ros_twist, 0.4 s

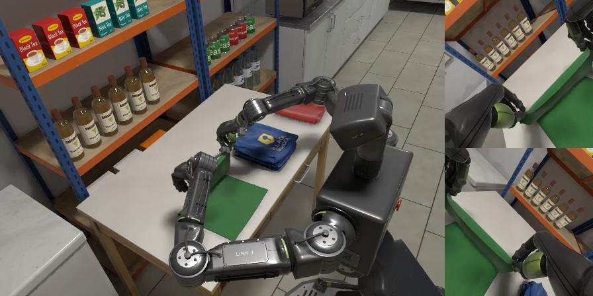R 550 -96 1008, 8 2 -100, 97 23 9, 0, tips 17 39 125, 22 53 126, 5 52 125, -12 47 121, -28 49 110. L 542 137 1013, 10 -2 -99, -98 20 -10, 0, tips 14 -45 124, 22 -55 126, 1 -50 126, -13 -47 122, -28 -49 110. Base. Camera -94 713 1872, 49 -59 -64, -82 -57 -10

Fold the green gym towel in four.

right_twist: {linear: {x: -0.113, y: -0.004, z: -0.097}, angular: {x: -0.03, y: 0.10, z: 0.00}}
right_gripper: {position: 0.000}
right_thumb: {thumb_x: 0.000, thumb_y: 0.000, thumb_z: 0.000}
right_index: {index_x: 0.000, index_y: 0.000, index_z: 0.000}
right_middle: {middle_x: 0.000, middle_y: 0.000, middle_z: 0.000}
right_ring: {ring_x: 0.000, ring_y: 0.000, ring_z: 0.000}
right_little: {little_x: 0.000, little_y: 0.000, little_z: 0.000}
left_twist: {linear: {x: -0.120, y: -0.005, z: -0.101}, angular: {x: 0.02, y: 0.09, z: 0.04}}
left_gripper: {position: 0.000}
left_thumb: {thumb_x: 0.000, thumb_y: 0.000, thumb_z: 0.000}
left_index: {index_x: 0.000, index_y: 0.000, index_z: 0.000}
left_middle: {middle_x: 0.000, middle_y: 0.000, middle_z: 0.000}
left_ring: {ring_x: 0.000, ring_y: 0.000, ring_z: 0.000}
left_little: {little_x: 0.000, little_y: 0.000, little_z: 0.000}
cmd_vel: {linear: {x: 0.000, y: 0.000}, angular: {z: 0.000}}
